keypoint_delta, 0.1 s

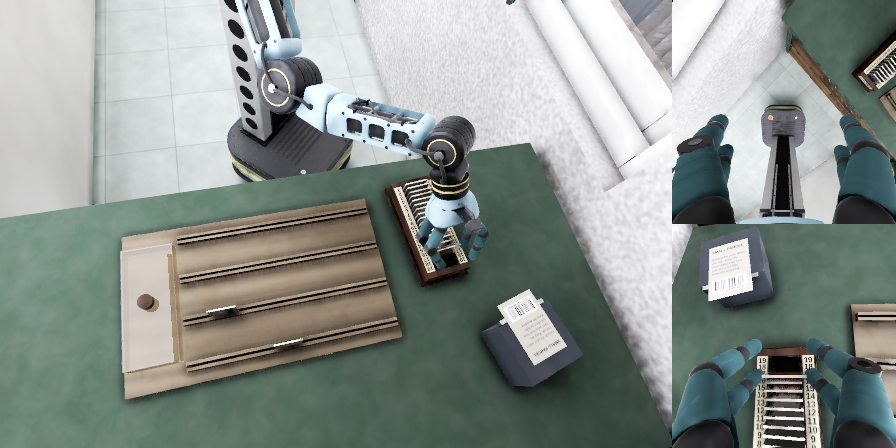R 281 661 234, 27 81 -52, -95 14 -29, 45, tips 19 -31 131, 19 31 131, -19 31 131, -19 -31 131. L 362 424 679, 0 100 0, -54 0 -84, 112, tips 19 66 131, 19 -66 131, -19 -66 131, -19 66 131. Base. Camera 759, 9 92 39, 100 -10 0

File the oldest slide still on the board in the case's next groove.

R497503500496501498504499500t500501500i500500500m500494499r500505499 L500500500500500500500500500 B500500500
